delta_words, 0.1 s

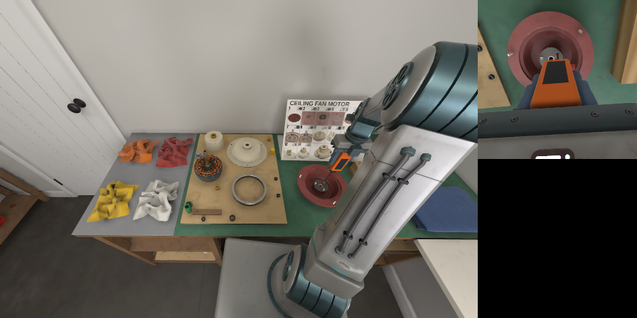R 388 528 430, 0 100 0, 100 0 -4, 42. Base. Camera 717, 0 77 64, 100 0 0

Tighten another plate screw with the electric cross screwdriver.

R right 1 down 3 near 1 tipaway 0 close 10 B500500500
